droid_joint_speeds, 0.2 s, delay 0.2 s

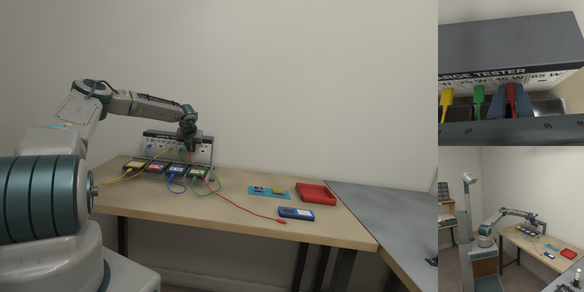R joints -49 73 -74 77 102 53 -56, 794 191 110, 60 21 -77, 32 -95 -1, 15. Torso joints 480. Base. Camera -111 -335 401, 89 38 -25, 41 -91 9

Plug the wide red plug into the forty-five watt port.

[0.01, 0.00, 0.00, -0.02, -0.01, 0.00, 0.01, 0.73, 0.000, 0.000, 0.000, 0.00]
